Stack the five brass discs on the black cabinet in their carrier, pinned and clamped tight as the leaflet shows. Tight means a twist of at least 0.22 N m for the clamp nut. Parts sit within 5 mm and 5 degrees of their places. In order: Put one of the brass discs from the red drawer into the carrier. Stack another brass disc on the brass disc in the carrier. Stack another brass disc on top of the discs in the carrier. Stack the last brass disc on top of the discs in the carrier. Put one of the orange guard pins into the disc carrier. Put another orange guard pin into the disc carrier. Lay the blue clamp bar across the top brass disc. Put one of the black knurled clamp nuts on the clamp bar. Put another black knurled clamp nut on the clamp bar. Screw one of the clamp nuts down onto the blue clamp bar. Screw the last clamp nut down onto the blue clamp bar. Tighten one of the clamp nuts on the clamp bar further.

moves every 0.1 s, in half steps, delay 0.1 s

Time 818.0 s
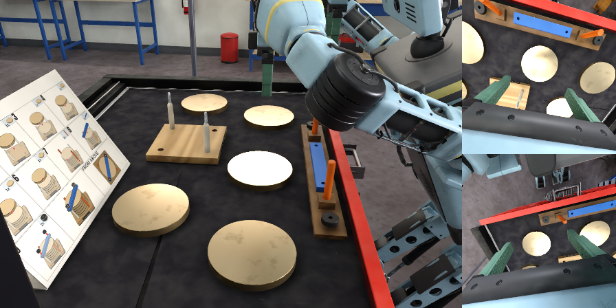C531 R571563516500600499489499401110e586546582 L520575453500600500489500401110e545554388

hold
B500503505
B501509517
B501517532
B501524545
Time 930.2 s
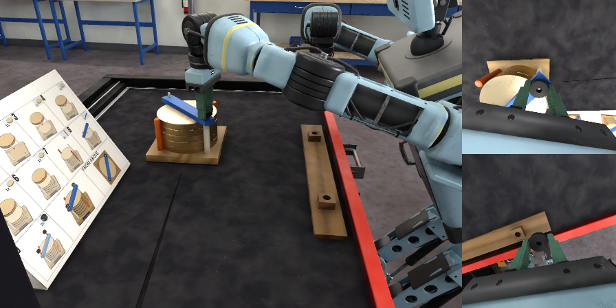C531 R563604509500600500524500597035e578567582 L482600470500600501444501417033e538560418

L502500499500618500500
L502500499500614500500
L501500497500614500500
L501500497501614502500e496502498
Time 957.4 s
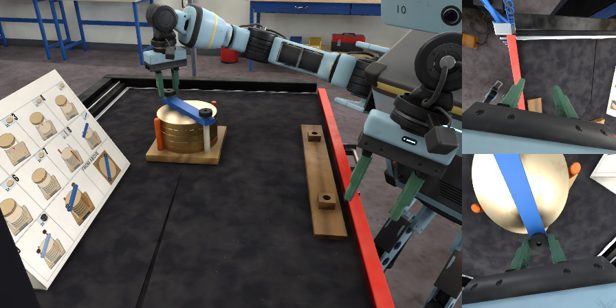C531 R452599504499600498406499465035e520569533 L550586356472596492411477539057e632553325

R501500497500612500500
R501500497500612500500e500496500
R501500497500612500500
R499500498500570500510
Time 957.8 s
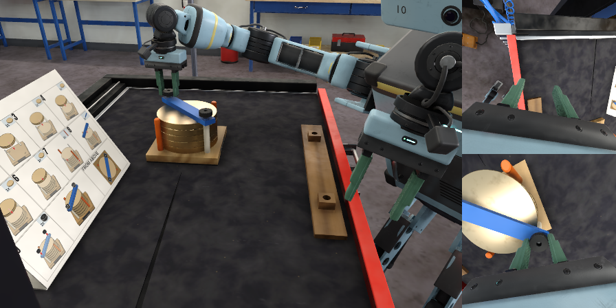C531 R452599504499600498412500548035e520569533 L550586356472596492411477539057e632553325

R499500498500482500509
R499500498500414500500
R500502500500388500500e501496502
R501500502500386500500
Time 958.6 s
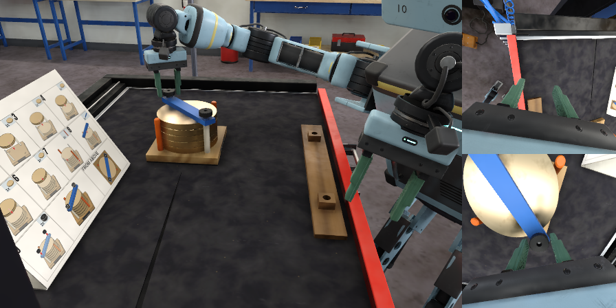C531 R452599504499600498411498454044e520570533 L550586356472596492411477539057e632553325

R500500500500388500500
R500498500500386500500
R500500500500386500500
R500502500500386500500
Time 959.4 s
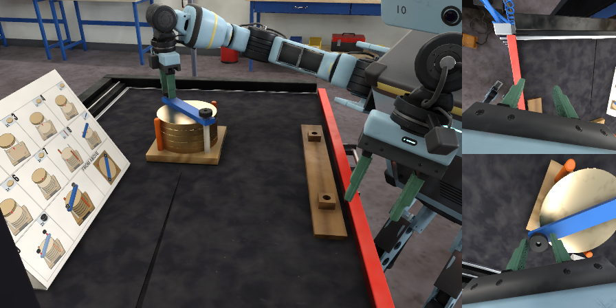C531 R452599504500600498566499425044e520569532 L550586356472596492411477539057e632553325

R500502500501386502500e502498503
R500500500499386503500
R501498502498388501500
R500500500500386500500
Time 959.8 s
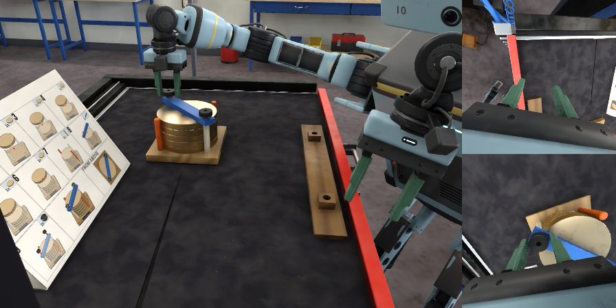C531 R452598504499600498600501500044e520570533 L550586356472596492411477539057e632553325

R500502500500386500500e500496500
R500500500500386500500
R500500500501386502500
R500502500501386502500
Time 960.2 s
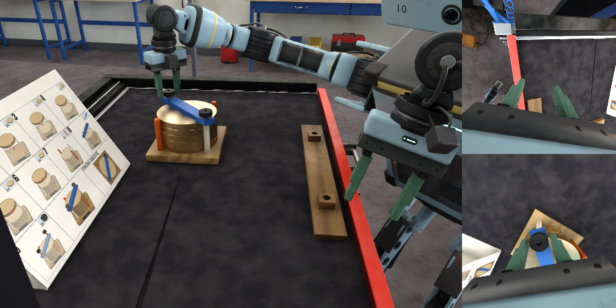C531 R452598504499600497573502568044e520569533 L550586356472596492411477539057e632552325

R500498500500400500500
R500500500500444500500
R499500498500484500500
hold
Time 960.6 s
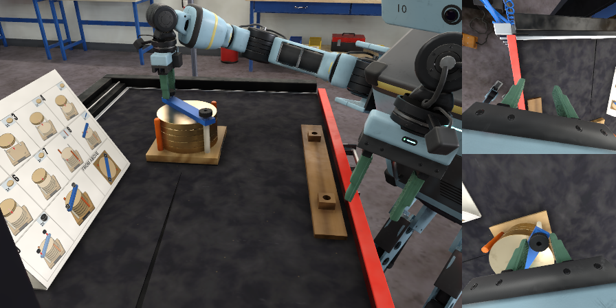C531 R452599504499600498514502599044e520570533 L550586356472596492411477539057e632553325

R500500500500500500500
hold
R500500500500514500478
R500500500500558500500e504494502
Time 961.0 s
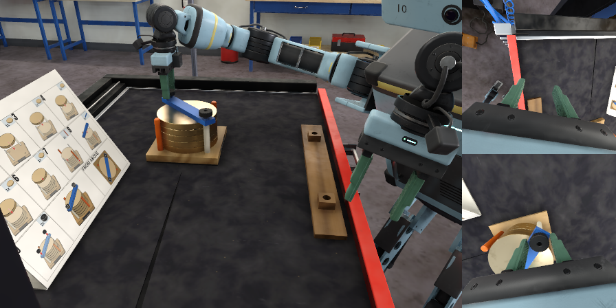C531 R452599504499600498518502598036e520570533 L550586356472596492411477539057e632553325

R500500500500596500500
R500500500500610500500
R500500500500612500500
R500500500500614500500e500496500
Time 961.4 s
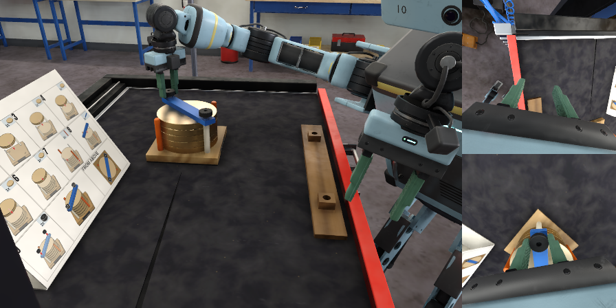C531 R452599504499600498581502558035e520570533 L550586356472596492411477539057e632553325

R500500500500614500500
R500500500500614500500
R500500500500614500500
R500500500500614500500e500496500
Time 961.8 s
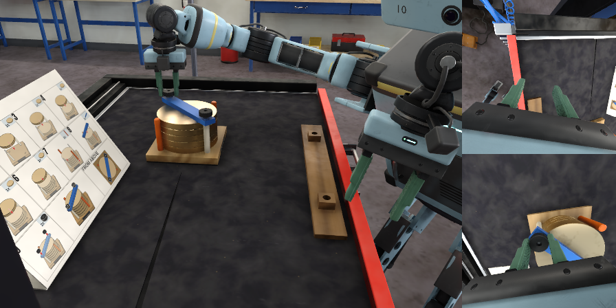C531 R452599504499600498597500476035e520570533 L550586356472596492411477539057e632553325

R500500500500614500500
R500500500500614500500
R500500500500612500500
R500500500500614500500e500498500
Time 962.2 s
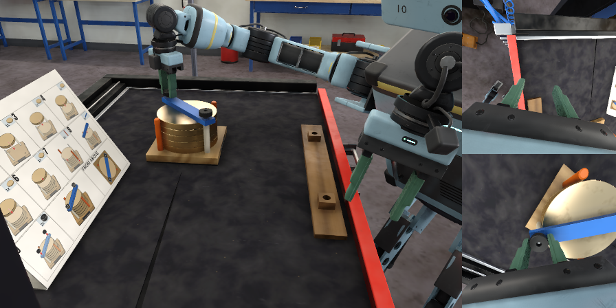C531 R452599504499600498546499411035e520570533 L550586356472596492411477539057e632553325

R500500500500614500500
R500500500500614500500
R500500500500614500500e500498500
R500500500500614500500
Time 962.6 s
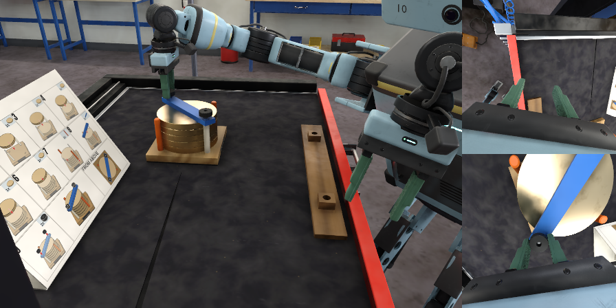C531 R452599504499600498463498407035e520570533 L550586356472596492411477539057e632553325

R500500500500614500500
R499500498500614500500
R499500498500614500500e502496499
R500500500500612500500
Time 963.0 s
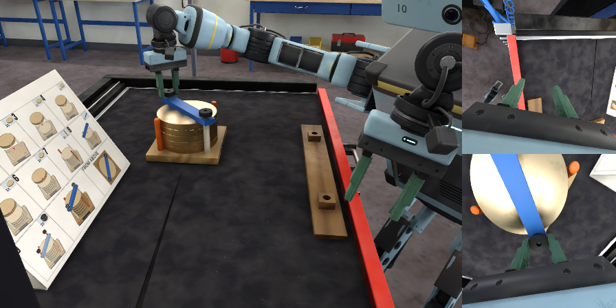C531 R452599504499600498406499467035e520570533 L550586356472596492411477539057e632553325

R500500500500614500500
R500500500500614500500
R499500498500612500500e503496501
R499500498500598500510
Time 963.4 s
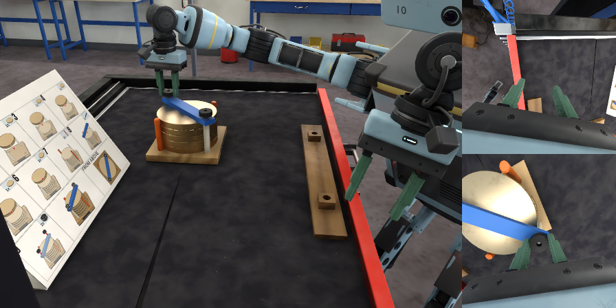C531 R452599504499600498413500549035e520570533 L550586356472596492411477539057e632553325

R499500498500520500500
R500500500500434500500
R500502500500394500500
R500500500500388500500e504498502
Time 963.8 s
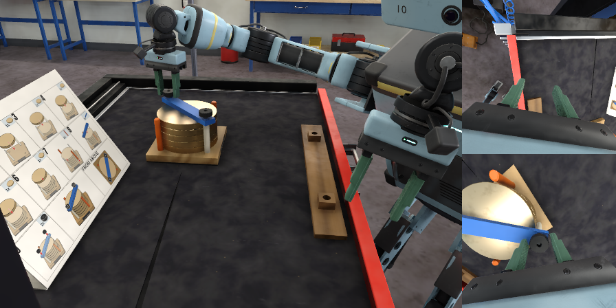C531 R452599504499600498403500525045e520570533 L550586355472596492411477539057e632553325

R500500500500386500500
R500498500500386500500
R500502500500388500500
R500500500500388500500e500496500
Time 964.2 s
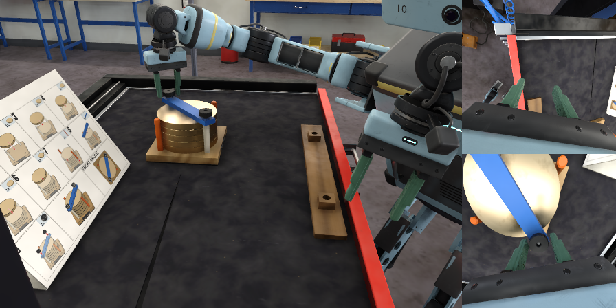C531 R452599504499600498412498453045e520570533 L550586356472596492411477539057e632553325

R501500502500386500500
R500498500500386500500
R500500500500386500500
R500500500500386500500e500496500
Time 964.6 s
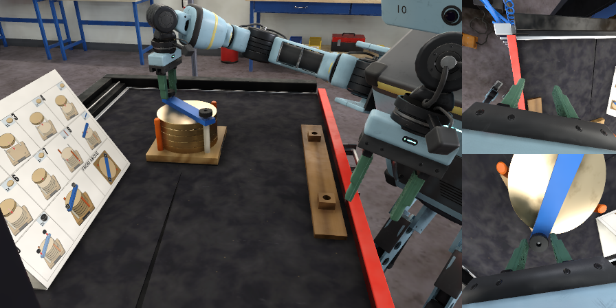C531 R452599504499600498488498401045e520570533 L550586356472596492411477539057e632553325

R500500500500386500500
R500500500500386500500
R500502500500386500500
R500500500500386500500e503494501
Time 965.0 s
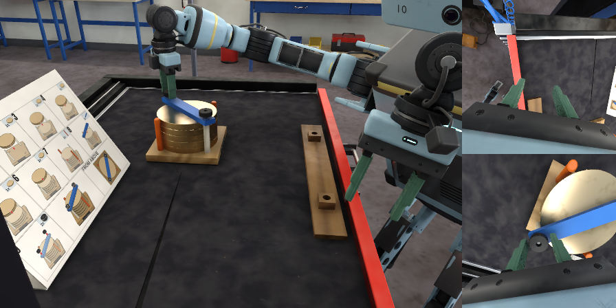C531 R452599504499600498568499427045e520570533 L550586356472596492411477539057e632553325

R500500500500388500500
R500498500500388500500
R500500500500386500500
R500500500498386501500
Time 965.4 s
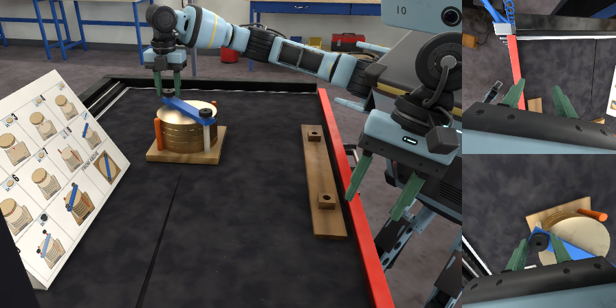C531 R452599504500600498600500503045e520570532 L550586356472596492411477539057e632553325

R500500500498386501500
R500500500501388502500e501498502
R500500500501388502500
R500500500500386500500
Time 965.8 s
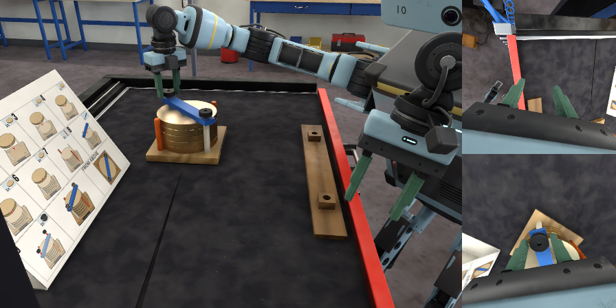C531 R452599504499600498571502570045e520570533 L550586356472596492411477539057e632553325

R500502500500390500500e500498500
R500500500500426500500
R500498500500470500500
R500500500500494500500
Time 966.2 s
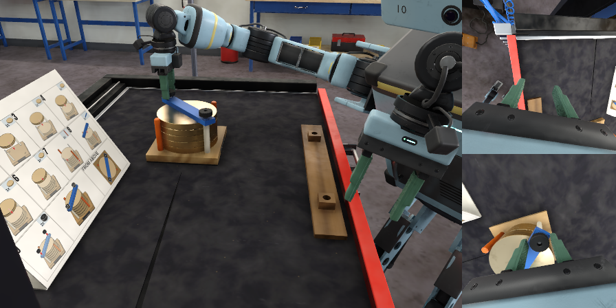C531 R452599504500600498514502599045e520569533 L550586356472596492411477539057e632553325

hold
R501502502500504500477
R500502500500540500500
R500500500500584500500
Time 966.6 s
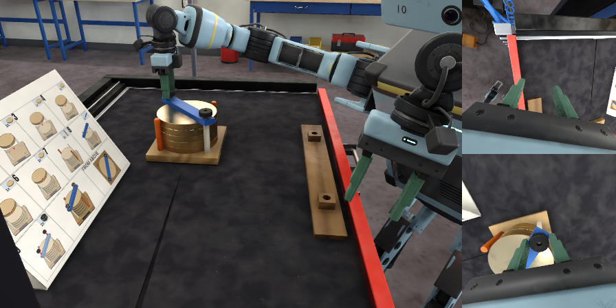C531 R452599504499600498518502598034e520570533 L550586356472596492411477539057e632553325

R499500498500608500500e503494501
R500500500500612500500
R500500500500612500500
R500500500500614500500
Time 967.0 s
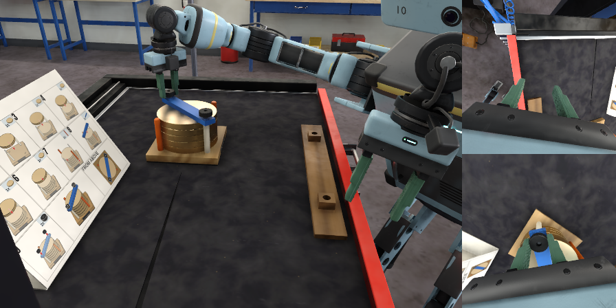C531 R452599504499600498588502547033e520569533 L550586356472596492411477539057e632553325

R500500500500614500500
R500500500500614500500
R500500500500614500500e500494500
R500500500500614500500
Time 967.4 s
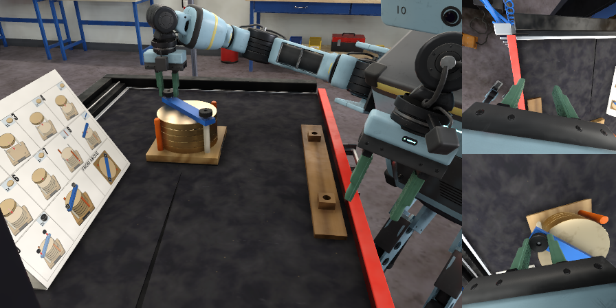C531 R452599504499600498593500464033e520570533 L550586356472596492411477539057e632553325

R500500500499614498500
R500500500499614498500
R502500499499612498500e500498500
R502500499499614498500
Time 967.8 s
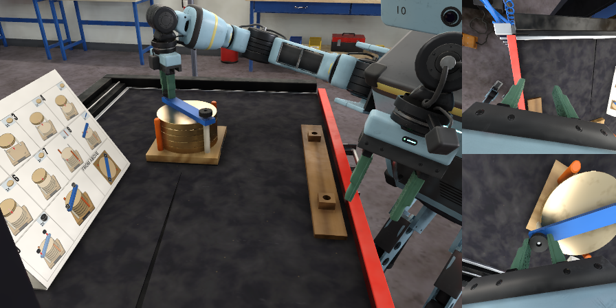C531 R452599504499600498535499406033e520570533 L550586356472596492411477539057e632553325

R502500499499614498500
R502500499499614498500
R502500499499614498500e500496500
R502500499500614500500
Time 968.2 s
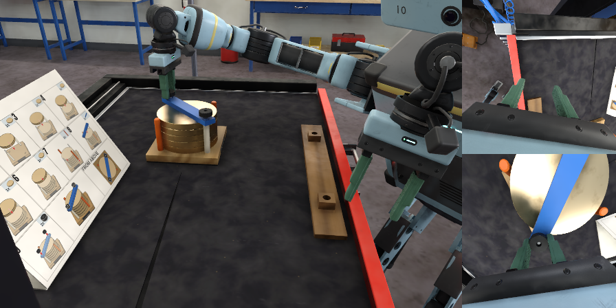C531 R452599504499600498451498413033e520570533 L550586356472596492411477539057e632553325

R502500499500614500500
R502500499500614500500
R501500497500612500500e499496498
R501500497500612500500
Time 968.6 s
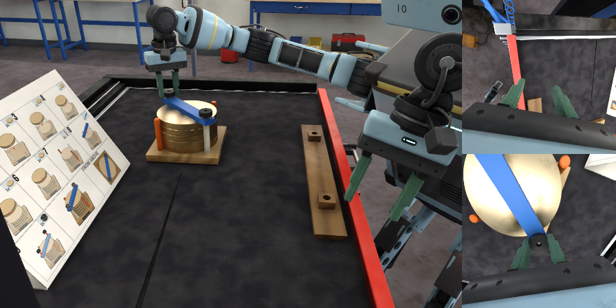C531 R452599504499600498402499479033e520570533 L550586356472596492411477539057e632553325

R501500497500614500500
R501500497500614500500
R499500498500614500511e503496501
R499500498500556500500
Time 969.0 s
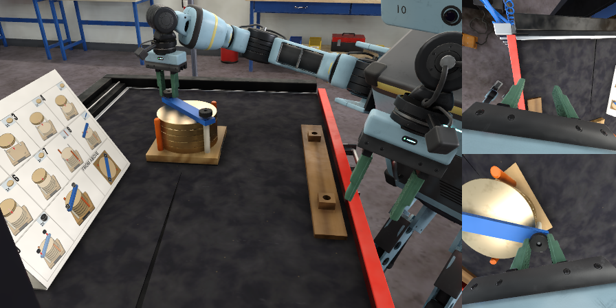C531 R452599504499600498420500559035e520570533 L550586356472596492411477539057e632553325

R499500498500464500500
R500500500500406500500
R501500502500388500500
R501500502500386500500
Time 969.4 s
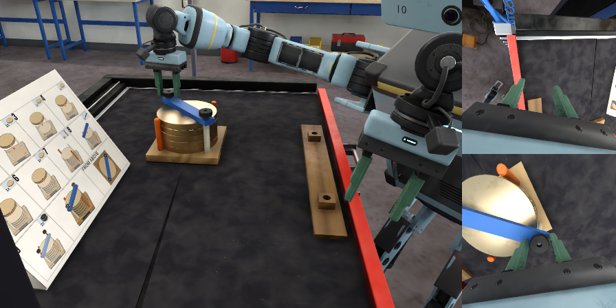C531 R452599504499600498401499513044e520570533 L550586356472596492411477539057e632553325

R500500500500386500500e504496502
R500500500500386500500
R500498500500386500500
R500502500500386500500
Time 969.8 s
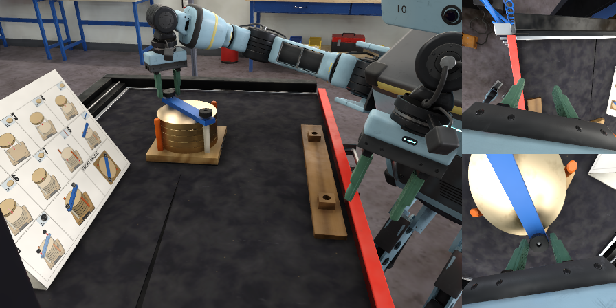C531 R452599504499600498419498442044e520570533 L550586356472596492411477539057e632553325

R500500500500386500500
R500500500500386500500e499494498
R500500500500388500500
R500498500500386500500
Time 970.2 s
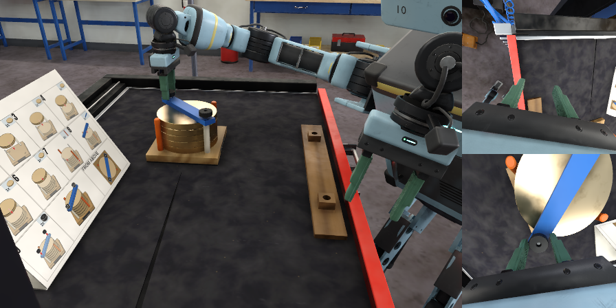C531 R452599504499600498501498400044e520570533 L550587355472596492411477539057e632553325

R500500500500386500500
R500502500500386500500e500494500
R500500500500386500500
R500498500500386500500
